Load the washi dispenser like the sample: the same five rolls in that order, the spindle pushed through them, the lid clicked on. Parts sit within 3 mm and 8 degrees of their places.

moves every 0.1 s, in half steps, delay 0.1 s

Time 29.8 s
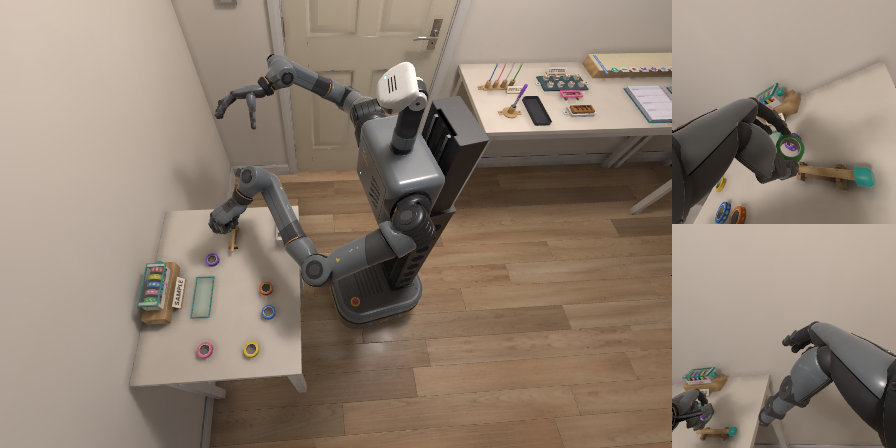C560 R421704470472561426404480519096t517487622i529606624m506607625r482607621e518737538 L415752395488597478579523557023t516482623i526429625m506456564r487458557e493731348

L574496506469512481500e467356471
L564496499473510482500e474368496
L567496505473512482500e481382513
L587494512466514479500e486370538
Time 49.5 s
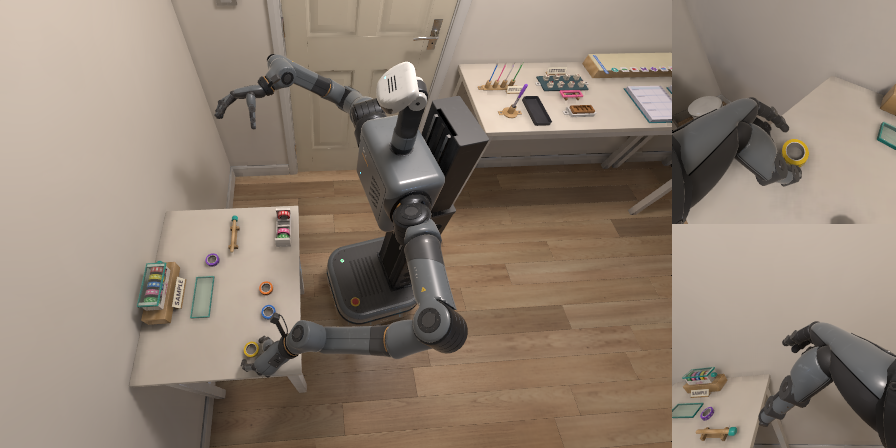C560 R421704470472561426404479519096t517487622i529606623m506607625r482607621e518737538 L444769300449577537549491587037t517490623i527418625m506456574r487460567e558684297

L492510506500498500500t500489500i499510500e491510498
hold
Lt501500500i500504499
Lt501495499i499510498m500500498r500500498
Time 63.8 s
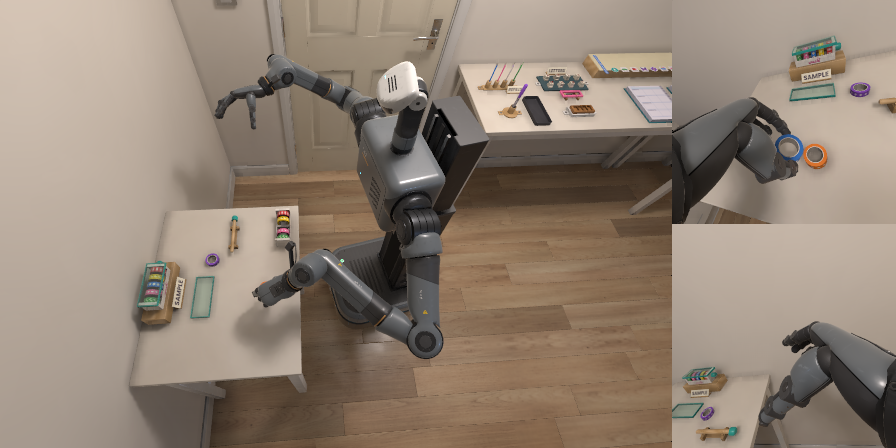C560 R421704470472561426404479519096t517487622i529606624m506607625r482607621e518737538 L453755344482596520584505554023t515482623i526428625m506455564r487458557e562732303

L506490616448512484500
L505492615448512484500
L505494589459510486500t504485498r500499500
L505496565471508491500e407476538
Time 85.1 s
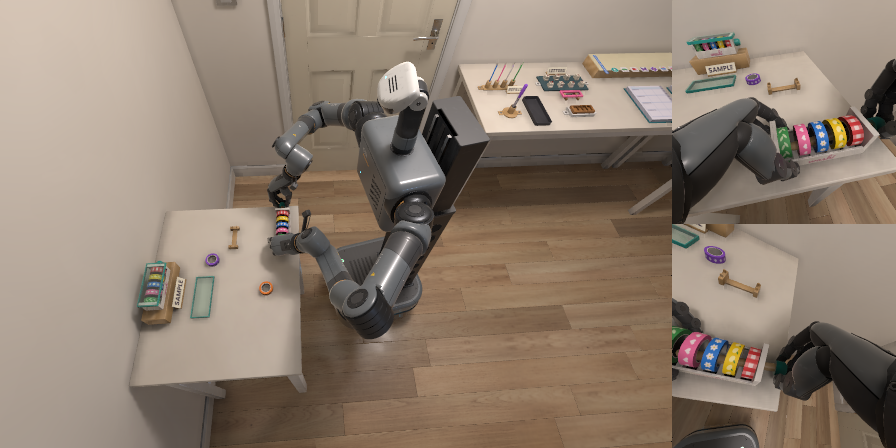C560 R457768432516596479404520519004t517534622i525565625m506545620r487540563e490742522 L459772395494587550598494521028t516484623i526424625m506455563r486458556e520686306

R498500496t504526489i498481493m500498499r500500497
R499500489t504527488i498480493m500497499r500500497e487494494
R502500483t504528488i498478492m500495499e479490490
R503500479r500501498e478490489
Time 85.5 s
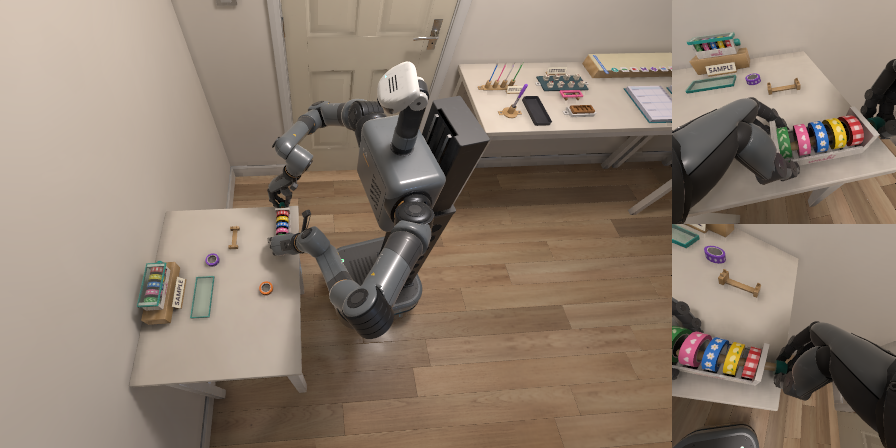C560 R457768431515597479404520519004t516535622i525565625m506546620r487540560e489742522 L459772395494587550598494521028t516484623i526424625m506455563r486458556e520686306

R503500479e481496489
Rt505528487i498476491r500501498
hold
hold
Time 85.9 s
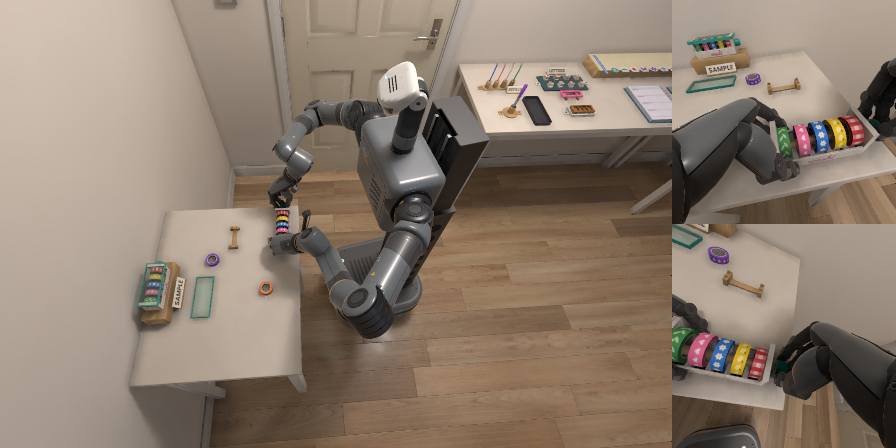C560 R457768429515597479404519520003t516536622i525566625m506545621r487541558e486740520 L459772395495587550598494521028t516484623i526424625m506455563r486458556e520686306

Rr500501499
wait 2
R501500490498504499500e492498493
R502500486500508500500i498475491m500497499e484496489
R500500482e479492490
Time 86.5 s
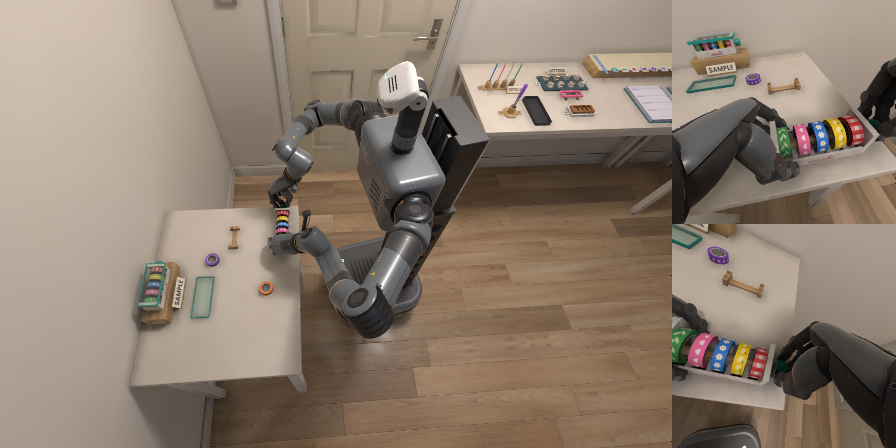C560 R457768429515597479404520521003t516536622i525566625m506545621r486543556e486740520 L459772395494587550598494521028t516484623i526424625m506455563r486458556e521686306

R500500479e479492487
R501500477e481492489
R501500477e481492489
Rt505529487i498477492m500490494
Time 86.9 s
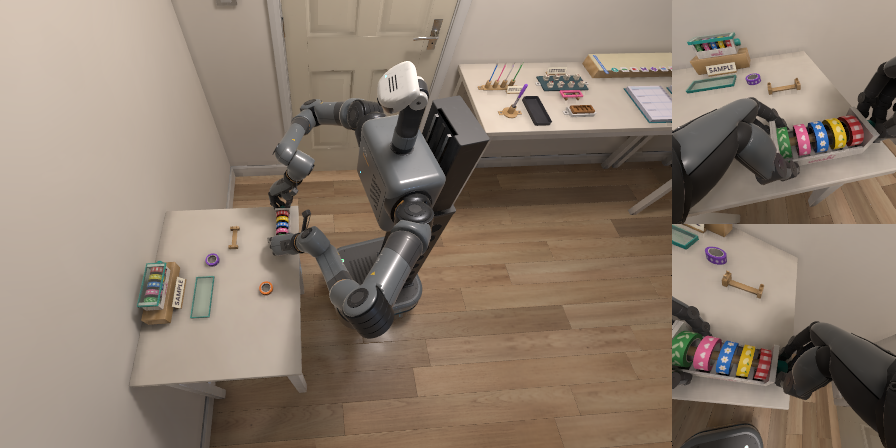C560 R458768428514597479405519524003t516536622i525566625m506545621r486543556e482738518 L459772395494587550598494521028t516484623i526424625m506455563r486458556e520686306

R500500479 Lt504467491r500499500
hold
R500500479
L502514504
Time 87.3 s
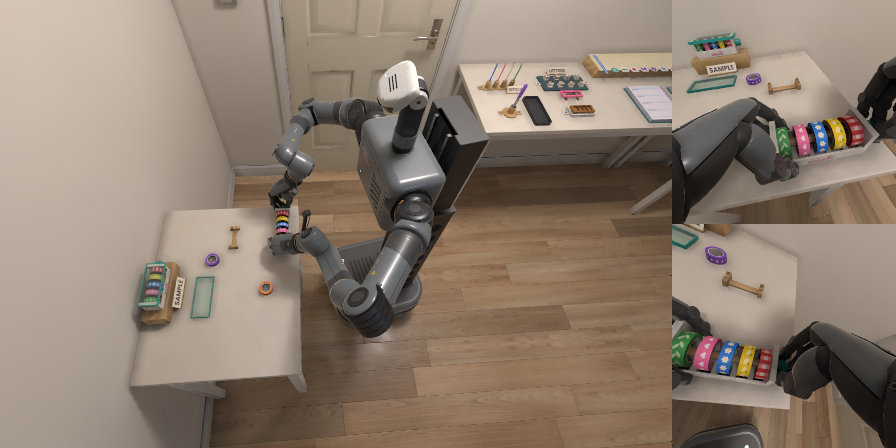C560 R458768427514597480405519524002t516537622i525566626m506545621r486543556e481737518 L459772395494587549598494521028t515484623i526424625m506455563r486457556e521686306

hold
hold
R499500492e499492507
R497500503e501480517
R497500513e505474528
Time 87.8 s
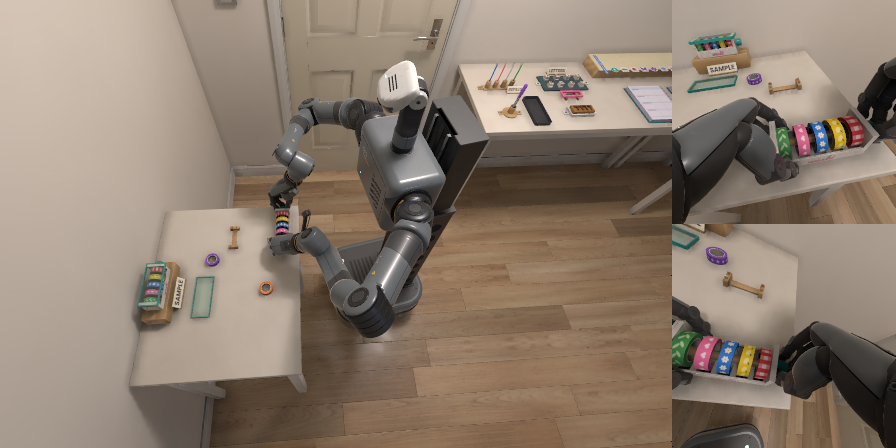C560 R458768427514597479405519524002t516537622i525566626m506544621r486543556e481736519 L459772395494587549597494522028t515484623i526424625m506455563r486457556e521686305

R497500521e508472528
R497500521e507478522 L500514506
R497500516
R499500504503504500500
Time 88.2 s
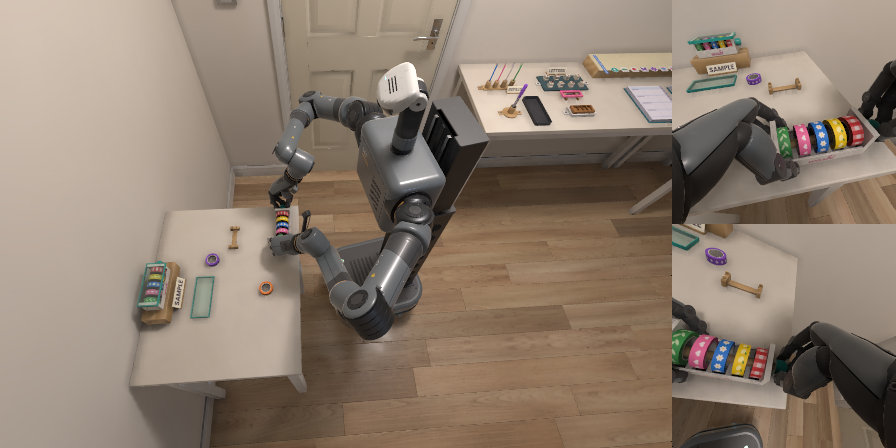C560 R458768429514597478404519522001t517536622i525567626m506541620r486543556e482731523 L459772395494586550598494521028t516484623i526424625m506455563r486457556e520686306

R500502494506504500500
R498500493
Rt503526489i498477493m500494497
R498502496t504529487i498476492m500493496
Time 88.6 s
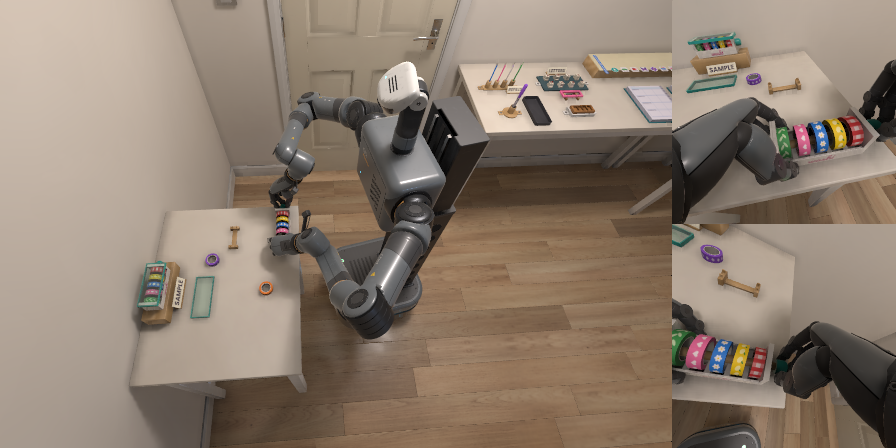C560 R458768429514597480405519525001t517537622i525567626m506541620r486543556e480731521 L459772395494587550598494521028t516484623i526424625m506455563r486457556e520686306

R498502496 L502514504
Rt504530486i498475491m500492495
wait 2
R499502492
R499502489498500499500e488494492
